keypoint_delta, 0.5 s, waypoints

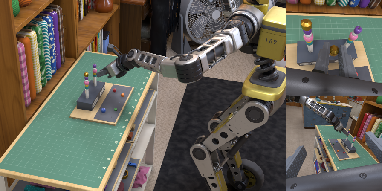R 286 744 2000, -58 9 -81, -76 -41 50, 110. L -142 970 1647, -70 58 40, 50 0 87, 17. Camera 1864, 2 55 84, 100 -4 0

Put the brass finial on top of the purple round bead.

R500500500 L485472548506500504509500518
